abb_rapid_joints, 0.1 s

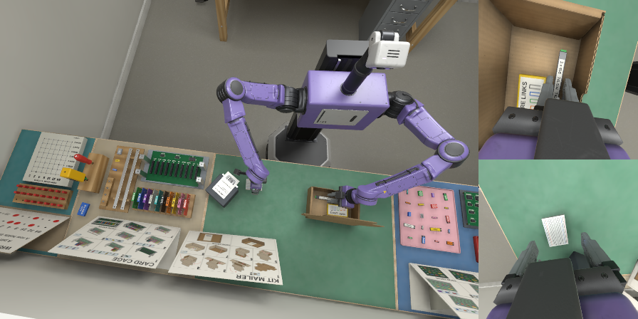R joints 167 57 4 118 -42 -78 -39, 424 -365 76, 1 0 -100, 100 -2 1, 87. L joints 111 29 61 103 -45 -58 -22, 470 9 33, -4 -39 -92, -99 10 0, 22. Torso joints 640. Base. Camera 660 -410 1243, -29 -3 -96, -6 100 -2
T_ROB_R: MoveAbsJ [167.4,56.6,3.8,118.2,-42.3,-78.2,-39.2], vmax, fine, tool0;
T_ROB_R: g_MoveTo 87.3;
T_ROB_L: MoveAbsJ [111.2,29.5,61.0,102.8,-45.0,-57.9,-22.1], vmax, fine, tool0;
T_ROB_L: g_MoveTo 22.2;
Set_torso [640.2];
Set_base [0.0,0.0,0.0];

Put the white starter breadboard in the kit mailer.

T_ROB_R: MoveAbsJ [166.1,57.1,3.1,118.8,-45.0,-76.2,-39.1], vmax, fine, tool0;
T_ROB_L: MoveAbsJ [116.5,30.5,63.1,102.9,-38.3,-63.7,-20.3], vmax, fine, tool0;
